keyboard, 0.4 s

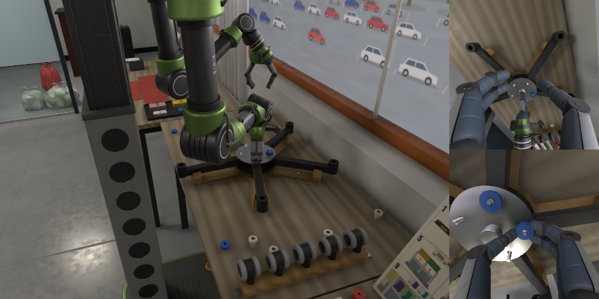R 97 645 1056, 0 100 0, -6 0 -100, 17, tips 0 -18 144, 12 17 146, -12 16 145. L 130 449 1282, 0 100 0, 98 0 -21, 47, tips 0 32 146, 12 -31 146, -12 -32 146. Base. Camera 740, -2 50 86, 100 3 0

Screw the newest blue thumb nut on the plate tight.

R> x12 thumb 0 -23 11 index 0 20 8 middle 0 19 9
